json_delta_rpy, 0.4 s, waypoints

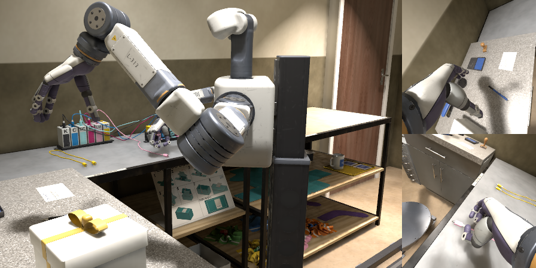R 390 -321 36, -26 20 -94, 61 79 0, 9, tips 18 30 106, 18 65 107, 7 43 74, -10 40 66, -21 39 60. L 421 460 315, 0 0 -100, -100 0 0, 96, tips 15 12 123, 21 -106 124, 4 -106 125, -13 -107 122, -28 -104 102. Base. Camera 38 1239 458, 11 -97 -22, -99 -12 0

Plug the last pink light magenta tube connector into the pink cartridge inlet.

{"right": {"position": {"x": -5.5, "y": 3.9, "z": -41.6}, "rotation": {"roll": -0.5, "pitch": -0.8, "yaw": 0.0}, "grip": 0.10, "thumb": {"thumb_x": 0.0, "thumb_y": -0.5, "thumb_z": 0.4}, "index": {"index_x": 0.3, "index_y": 0.4, "index_z": 0.1}, "middle": {"middle_x": 0.0, "middle_y": 0.1, "middle_z": 0.2}, "ring": {"ring_x": -0.1, "ring_y": 0.0, "ring_z": -0.2}, "little": {"little_x": 0.5, "little_y": 0.1, "little_z": -0.7}}, "left": {"position": {"x": 0.0, "y": 0.1, "z": 0.0}}}
